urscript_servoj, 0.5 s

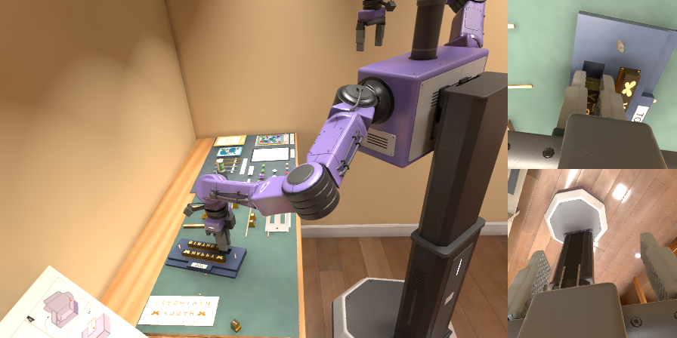R joints 152 50 65 110 -1 -127 101, 376 -196 498, 0 0 -100, 0 -100 0, 94. L joints 110 123 51 107 47 86 3, 253 584 60, 0 0 -100, -62 79 0, 15. Torso joints 828. Base. Camera -430 838 729, 75 -43 -50, -55 -83 -11
servoj([2.6572, 0.8787, 1.1386, 1.9258, -0.0227, -2.2135, 1.7595]) # right
rq_move(0) # right
servoj([1.9224, 2.1476, 0.8869, 1.8629, 0.8264, 1.5036, 0.0559]) # left
rq_move(214) # left
set_torso([0.828])
set_base([0.000, 0.000, 0.0000])

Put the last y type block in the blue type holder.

servoj([1.9520, 2.1314, 0.8279, 1.8289, 0.8327, 1.4585, 0.0722]) # left
rq_move(255) # left
set_base([0.000, 0.000, -0.0001])
